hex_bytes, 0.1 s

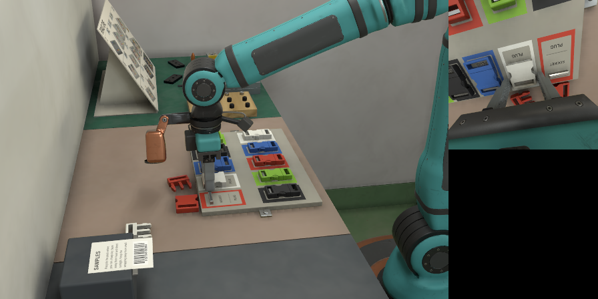R -40 588 981, 1 100 0, 14 0 -99, 56. Camera 614, 0 47 88, 100 1 0

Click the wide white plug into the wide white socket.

8008067B18008008007C8
